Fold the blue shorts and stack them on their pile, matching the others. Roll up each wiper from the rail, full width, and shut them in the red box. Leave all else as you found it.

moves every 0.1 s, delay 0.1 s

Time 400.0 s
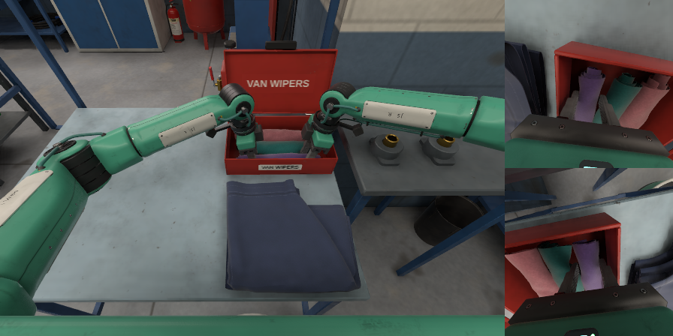C550 R544637377479598500499500400040e624561317 L504638376520598501500499600040e413590329 E500550

R500480499 L499481499
R500481499 L499480499
R500481500 L499480500e503496503
R500481500e499490501 L499481500e501496502
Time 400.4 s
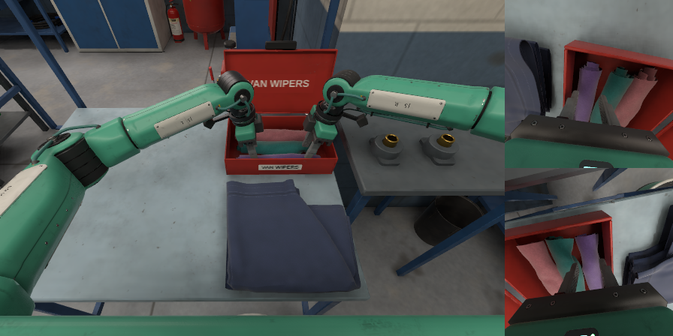C550 R544629377479598500499500400040e625558316 L504630376520598501500499600040e413587330 E500550

R501481500 L498481499
R501481500 L497481499
R501484499 L497485499
R501488499 L498489500
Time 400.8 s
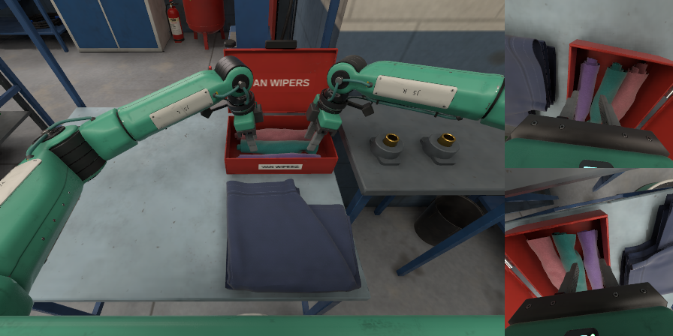C550 R545621377479598500499500400040e625553316 L503622376520598501500499600040e412584331 E500550

L499494500
R500498499 L500497499
hold
hold
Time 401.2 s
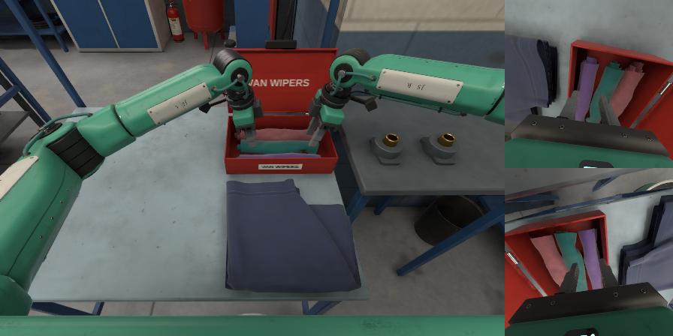C550 R545619377479598500499500400040e626553315 L503620377520598500500499600040e412583331 E500550

R497490502501500500500 L493494496500500499540
R494480505503500499500 L486488494500500499540
R490469509506500498500 L477481490500500500540
R488462513507500497500 L472477487500501500538
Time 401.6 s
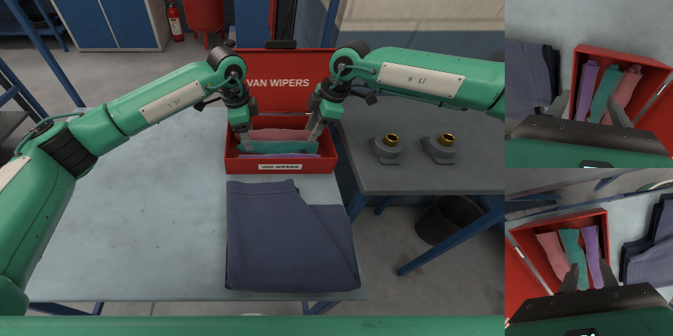C550 R543612380480598504499504400040e624549316 L498616375521598500500500600091e407581330 E500550

R487459516507500497500 L468477485
R486460517507500497500e482478509 L467479484
R486462518508500497500 L467482483
R486462519508500497500 L466485482
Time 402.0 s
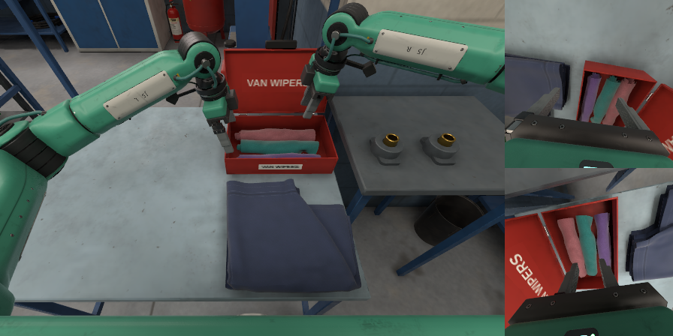C550 R538595388485598515500515401040e618540319 L485607368521598501501499600110e395578325 E500550

R485462520507500497500 L465488480
R484461522506501497500 L463488479499500501500
R483461524506501497500 L462490477
R483463525506501498500 L461491477500500502500
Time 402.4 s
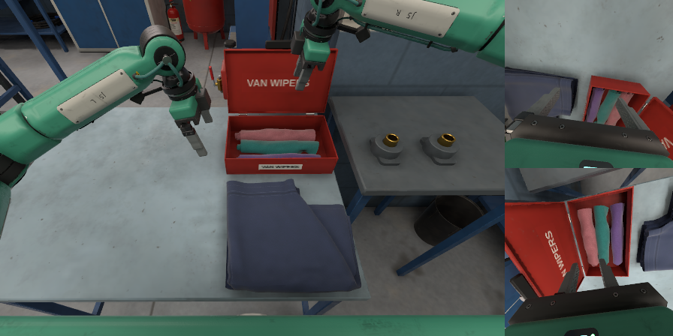C550 R531579397489597524500524403040e608533323 L469603360520598500501500600110e381577317 E500550

R485468525506501498500 L461493476500500502500
R487474525506501498500 L462494475
R490482524506500498500 L462495476499500502500
R493489523505500498500 L462496477
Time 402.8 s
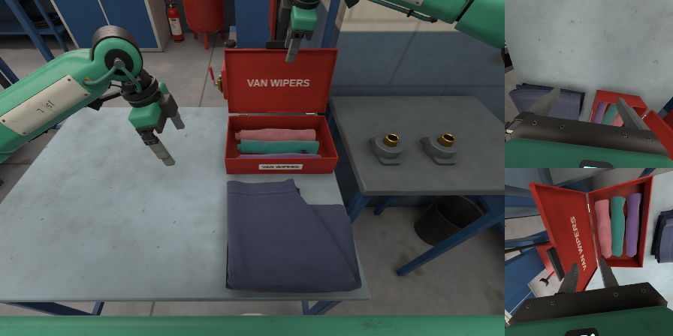C550 R526568409492595531500531405040e597528327 L453600350518598500501500600110e367575305 E500550

R496494523504500499500 L463497477500500502500
R497496523503501499500 L463497476
R498497522503500499500 L462497476500500502500
R498497521 L463497477
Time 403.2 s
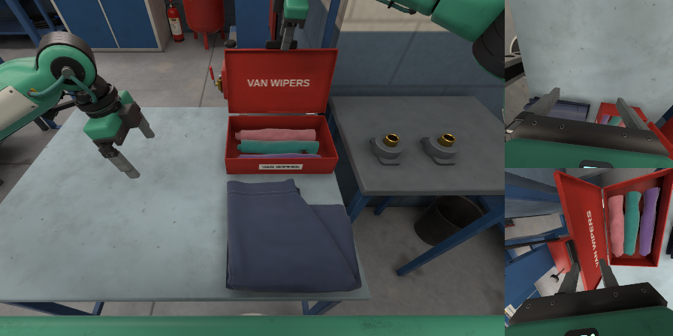C550 R524566419494593535500535406040e588528330 L436599341516599500501499600110e355572290 E500550

R500498518502500500500 L471498480499500502500
R500499512502501500500 L479499485
R502499506 L490499492
hold
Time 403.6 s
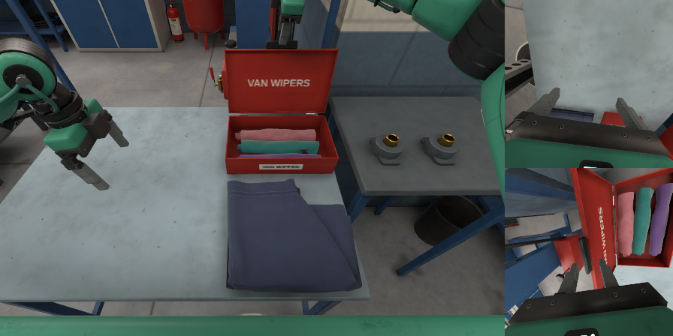C550 R524566425495593537500537407040e584529331 L427599335515599500501500600110e349570279 E500550

hold
hold
R501499499
hold
L502499499
